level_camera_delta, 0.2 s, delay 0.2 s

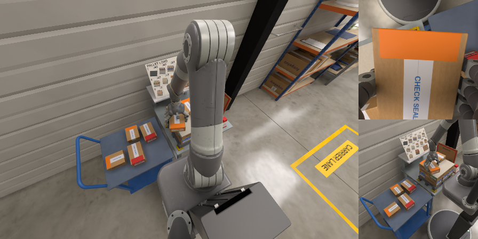R -20 733 494, 0 100 -9, -100 0 -10, 109, tips 0 -68 176, 30 64 178, 0 63 178, -30 63 178. Base. Camera 1079, 0 82 57, 100 0 0

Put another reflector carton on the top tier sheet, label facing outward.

R614499543501471499485t500522500i500485500m500486500r500486500 B500500500
